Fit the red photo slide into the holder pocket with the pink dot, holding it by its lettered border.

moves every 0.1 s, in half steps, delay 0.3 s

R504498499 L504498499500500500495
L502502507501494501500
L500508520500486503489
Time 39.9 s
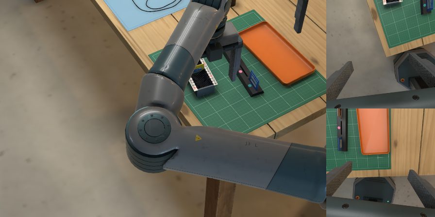C551 R605766534500600500594500535128e688715522 L524760473500600500594500535128e496705393

L498518545503472506500
L496528571503458508485
L492540598504442510500
L488550619506426514485
L487558635507416515500
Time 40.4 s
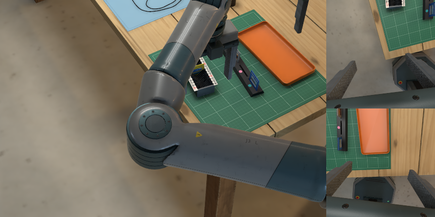C551 R605766534500600500594500535128e688715522 L523762478498600501589501546097e497705398

L487562643509412517484e551512638
L487564646509410517500
L487564646510408518485
L486564645510408518500
L487564646510408518483
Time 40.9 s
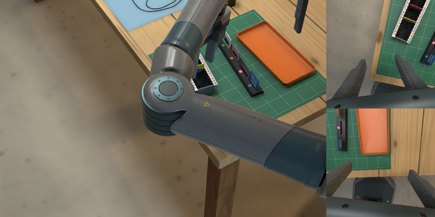C551 R605766534500600500594500535128e688715522 L520773503489599500553506584066e505707421

L487562637510410518500
L490560623507412518500
L491558608509420517496
L493562591506438514500
L496566571506456511500
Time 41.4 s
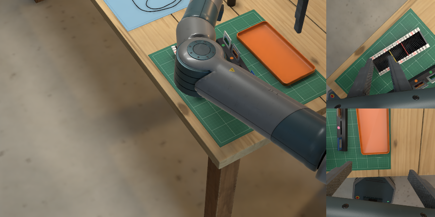C551 R605766534500600500594500535128e688715522 L517786531480598494495505600034e523713449

L499564547
L500554525
L500534508
L500516500
hold
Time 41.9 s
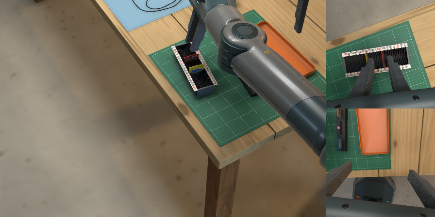C551 R605766534500600500594500535128e688715522 L516799545477597490465502594030e545722467

hold
R501498499
hold
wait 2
L504496493
L507494490
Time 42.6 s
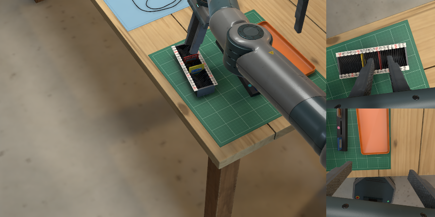C551 R605766534500600500594500535128e688715522 L516801546476597490465501594030e546724468

hold
L505494491
hold
hold
hold
L504512496500500500488
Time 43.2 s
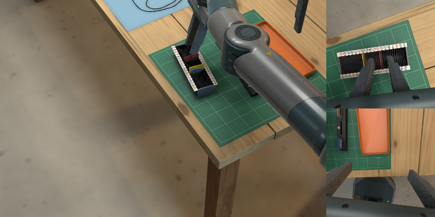C551 R605766534500600500594500535128e688715522 L516801545476597490465501594030e544723467

L503526494501500501486
L503536494
L503536494
L503532494
L504528496
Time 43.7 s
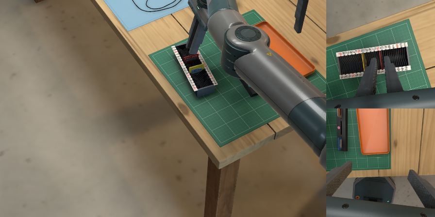C551 R605766534500600500594500535128e688715522 L516804545476597491465500594016e545725467

L504518496
hold
hold
L503500494500500500484
hold
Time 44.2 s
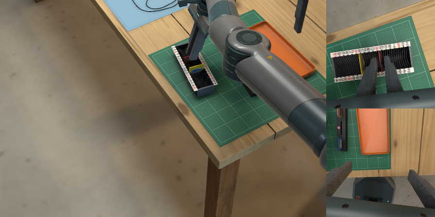C551 R605766534500600500594500535128e688715522 L516809545475596491465500594016e546728467

hold
hold
hold
hold
L503480494
L503460494
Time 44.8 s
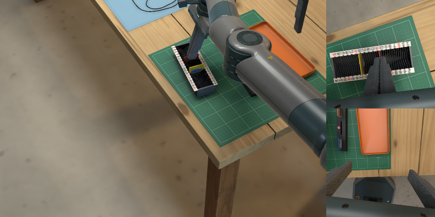C551 R605766534500600500594500535128e688715522 L516809545475596491465500594001e546728467

L503436494
L507422496501502499500
L523416494501516499500
L542420488500536500500
L559442485500562500500
L572466483500582500500
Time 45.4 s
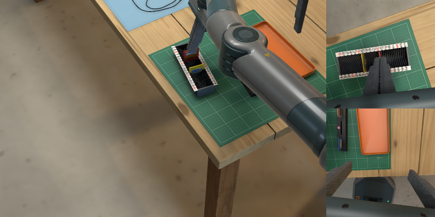C551 R605766534500600500594500535128e688715522 L517799545476597492467500594001e542722465

L582488481499596499500
L590498481499602499500
L596502481499604499500
L600504483499604499500
L601504481499604499500
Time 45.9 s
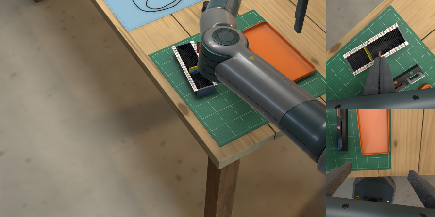C551 R605766534500600500594500535128e688715522 L530792542474596505517500599001e529716456

L599506481500602500500
L592504480500594500500
L580504483500582500500
L563502486499564499500
L546502489499546499500
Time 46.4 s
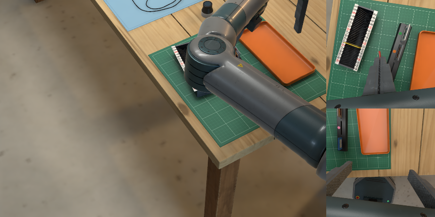C551 R605766534500600500594500535128e688715522 L548794539482596520575500566001e523716449

L530500492499528499500
hold
hold
hold
hold
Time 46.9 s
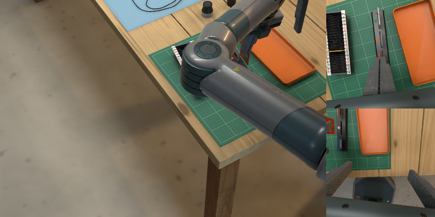C551 R605766534500600500594500535128e688715522 L557794537490597524592500539001e522717448

hold
hold
L503498500
L503498503
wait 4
L501512499
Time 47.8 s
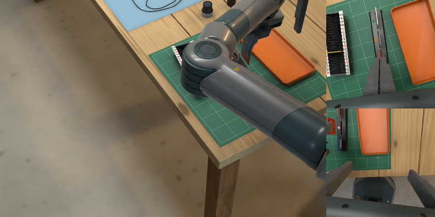C551 R605766534500600500594500535128e688715522 L557794537490597524592500538001e522717448

L501526499
L503544500
L503552500
L501554499
L501546499
L501530499
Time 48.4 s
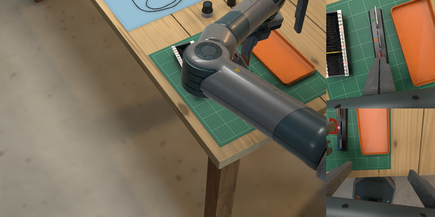C551 R605766534500600500594500535128e688715522 L557799538490597524592500538001e522720448

hold
hold
hold
hold
hold
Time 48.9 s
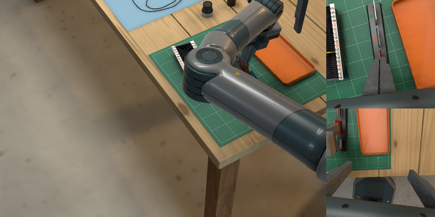C551 R605766534500600500594500535128e688715522 L557806538490597524592500538001e523723449

L503500497
L503502497
L503506497
L501510499
L501512499
L501512499
L503510497
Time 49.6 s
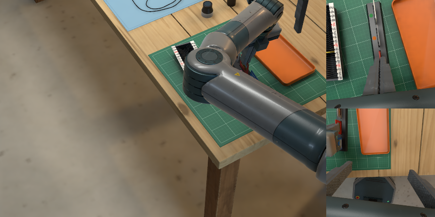C551 R605766534500600500594500535128e688715522 L557807538490597524592500538001e523724449

L503508497
hold
L501502499
hold
hold
